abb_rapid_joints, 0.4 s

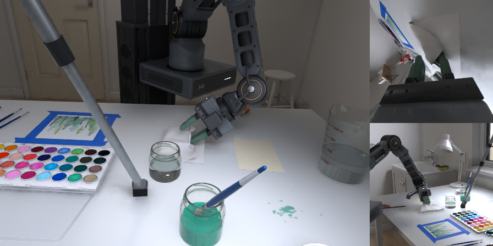R joints 29 52 97 -52 66 70, 365 -320 34, -59 -50 -64, 61 25 -75, 33. Torso joints 435. Camera 759 -800 358, -59 68 -43, 74 67 5
MoveAbsJ [28.6,51.9,96.9,-51.5,66.3,69.6], vmax, fine, tool0;
g_MoveTo 32.8;
Set_torso [434.7];

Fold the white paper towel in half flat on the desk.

MoveAbsJ [29.5,53.9,93.6,-50.2,67.6,52.4], vmax, fine, tool0;
g_MoveTo 23.8;
